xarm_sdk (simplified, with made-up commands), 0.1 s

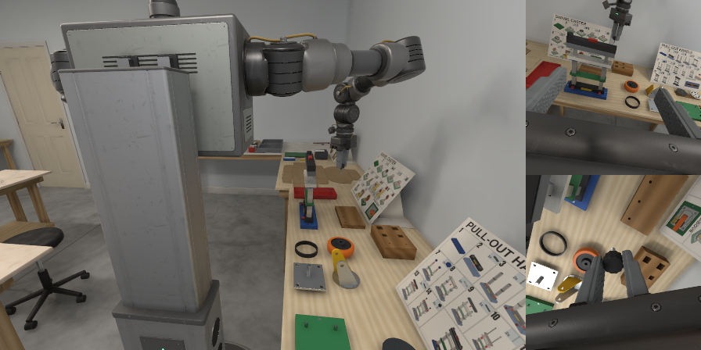R 453 -497 1068, 1 0 -100, 65 -76 1, 23. L 469 72 1182, 0 -99 -15, -100 0 0, 110. Base. Camera -523 -279 1353, 94 11 -33, 11 -99 -2
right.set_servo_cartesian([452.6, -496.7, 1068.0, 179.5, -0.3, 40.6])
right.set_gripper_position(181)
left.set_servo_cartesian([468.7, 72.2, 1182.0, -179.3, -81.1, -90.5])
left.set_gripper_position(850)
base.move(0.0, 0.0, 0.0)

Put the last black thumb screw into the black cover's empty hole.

right.set_servo_cartesian([452.8, -452.7, 1099.8, 179.9, 0.1, 59.6])
right.set_gripper_position(3)
left.set_servo_cartesian([468.7, 72.4, 1181.8, -179.1, -81.1, -90.8])
base.move(-0.2, 0.0, 0.0)
